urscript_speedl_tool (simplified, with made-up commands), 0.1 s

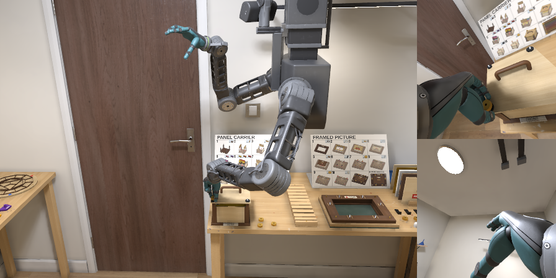R -125 157 1530, -61 34 -71, -48 -88 -1, 96, tips 15 -12 123, 21 106 124, 4 106 125, -13 107 122. L 2 845 1502, -1 100 0, 29 0 -96, 28, tips 15 -25 125, 23 -68 125, 7 -68 125, -10 -40 65. Base. Camera 992, -1 35 94, 100 3 0

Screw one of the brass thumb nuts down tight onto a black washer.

right: speedl(in_tool([0.000, 0.000, 0.000, 0.00, 0.00, 0.00]), a=5)
right: rq_move(0)
right: set_thumb([0.000, 0.000, 0.000])
right: set_index([0.000, 0.000, 0.000])
right: set_middle([0.000, 0.000, 0.000])
right: set_ring([0.000, 0.000, 0.000])
left: speedl(in_tool([0.000, 0.000, 0.000, 0.00, 0.02, -1.67]), a=5)
left: rq_move(182)
left: set_thumb([0.000, 0.000, 0.000])
left: set_index([0.000, 0.000, 0.000])
left: set_middle([0.000, 0.000, 0.000])
left: set_ring([0.000, 0.000, 0.000])
set_base([0.000, 0.000, 0.00])
